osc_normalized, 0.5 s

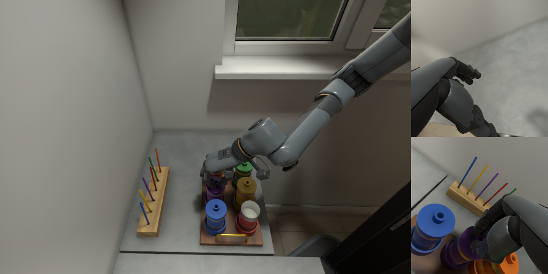R 455 -387 148, 2 -2 -100, 82 -57 3, 7, tips 16 34 122, 24 55 124, 6 61 124, -14 43 56. L 425 88 304, 0 0 -100, -100 0 0, 96, tips 17 13 122, 29 -106 123, 6 -107 125, -18 -107 121. Base. Camera 661 -80 686, -35 -64 -69, -87 49 -1

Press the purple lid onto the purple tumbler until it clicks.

[-0.001, -0.005, 0.106, 0.000, 0.000, 0.000, 1.00, 0.000, 0.000, 0.000, 0.000, 0.000, 0.000, 0.000, 0.000, 0.000, 0.000, 0.000, 0.000, -0.002, 0.005, 0.001, 0.000, 0.000, 0.000, -1.00, 0.000, 0.000, 0.000, 0.000, 0.000, 0.000, 0.000, 0.000, 0.000, 0.000, 0.000, 0.000, 0.001, 0.000, 0.002]
